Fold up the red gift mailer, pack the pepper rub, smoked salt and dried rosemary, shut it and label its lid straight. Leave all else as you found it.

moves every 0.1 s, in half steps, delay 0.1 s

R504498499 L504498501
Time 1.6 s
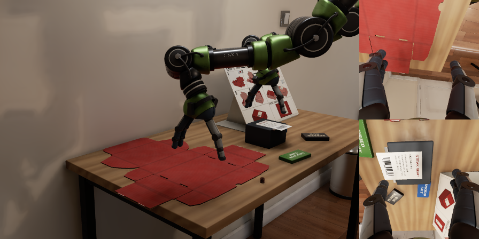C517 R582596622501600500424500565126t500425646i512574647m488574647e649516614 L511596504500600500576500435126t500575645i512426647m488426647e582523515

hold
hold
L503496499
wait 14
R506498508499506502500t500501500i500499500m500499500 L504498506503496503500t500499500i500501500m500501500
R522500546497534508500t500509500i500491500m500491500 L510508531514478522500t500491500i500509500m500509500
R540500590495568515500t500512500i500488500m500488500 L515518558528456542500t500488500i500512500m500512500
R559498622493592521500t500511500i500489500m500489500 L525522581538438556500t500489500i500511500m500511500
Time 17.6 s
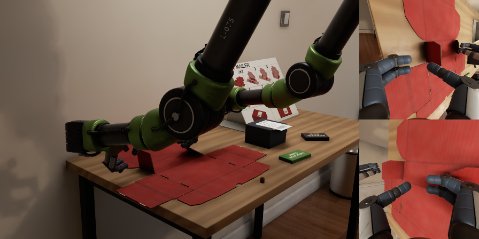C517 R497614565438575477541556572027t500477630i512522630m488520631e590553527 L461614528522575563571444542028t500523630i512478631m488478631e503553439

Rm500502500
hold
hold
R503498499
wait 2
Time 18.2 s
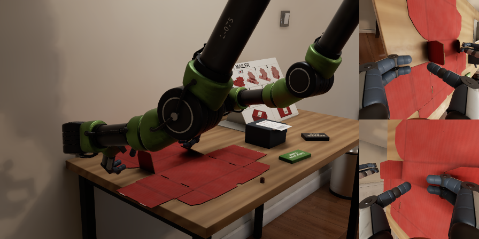C517 R498614567437575477541556572028t500477630i512522630m488522631e590553527 L460614527522575563571444542028t500523630i512478631m488478631e503553439

L503498499
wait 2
R527498526501500498500 L510490478494510517500
R554498553502502494500 L517482457490522535500
R574500573504504489500 L525476441485530548500
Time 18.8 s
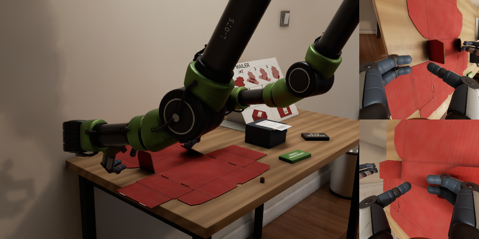C517 R500614569438575477541556572028t500477630i512522630m488522631e590553528 L461614526520577561575448541028t500523630i512478631m488478631e504554438

R580506573505506480500 L527474435484534552500
R573522564508508471500 L530476434481534553500
R559540550511510463500m500503501 L529478436481536553500
R536560530511510462500 L531480437481536553500
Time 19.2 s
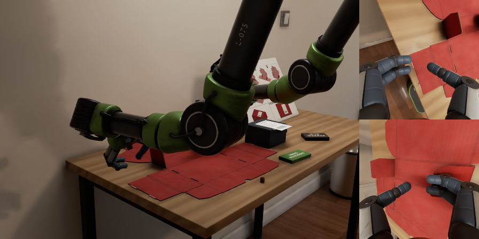C517 R512616580446582482549549572025t500477630i512522630m488516628e593552532 L465610515506586551593476528028t500523630i512478631m488478631e514558432

R524574511511510463500m500513506 L534484440481536553500
R516566497509506475500m500522509 L540488442481534553500
R495530490506502489500m500513504 L545490446481534553500
R481510476m500510503 L546492442481534553500
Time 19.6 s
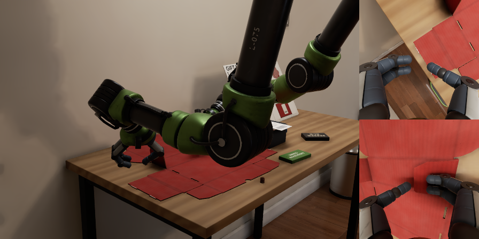C517 R516626583461591489560535572027t500477630i512521630m488520629e591551533 L470608505489590543599508509028t500523630i512478631m488478631e524561426

R467508461501500498500m500511505 L546496442481534553500
R453508447 L546498442482534551500
R445510438m500506506 L545498444482534551500
R442510435 L545498444481536553500
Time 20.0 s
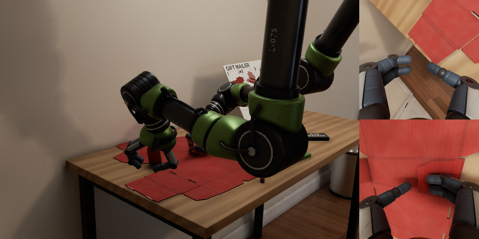C517 R511626578463592490561532572030t500477630i512521630m488525628e590551531 L477607495469587538592537488028t500523630i512478631m488478631e536563416

R444512436m500504507 L548500443481536553500
R451512440 L550500441481534553500
R459514447m500505507 L549500445483532549500
R473514461m500505508 L535498461487524536500
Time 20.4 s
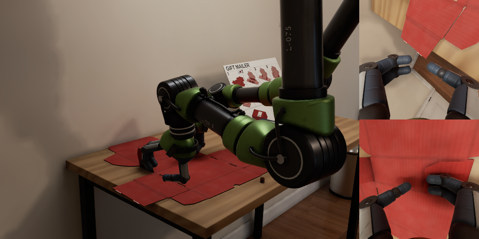C517 R502625570463593490561532572029t500477630i512521630m488523629e587552526 L485607486451579537572560466028t500523630i512478631m488478631e547561402

R483514475
hold
hold
hold
